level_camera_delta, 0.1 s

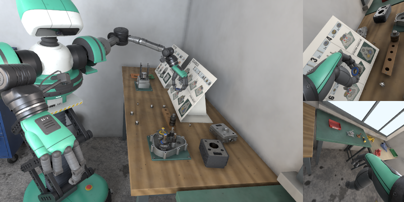R -164 351 345, 0 100 1, 86 1 -52, 58, tips 15 10 125, 24 83 125, 6 84 126, -10 40 66, -22 39 59. L 202 438 1128, -1 100 0, -87 -1 49, 28, tips 15 -25 124, 24 -68 125, 6 -68 125, -10 -41 57, -21 -40 52. Base. Camera 574, 4 43 90, 100 -10 0

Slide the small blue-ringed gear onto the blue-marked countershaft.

R500500500500500500501t500500500i500500500m500500500r500500500l500500500 L527465472500500500485t501483496i499508498m500509497r500500500l500499499 B500500500
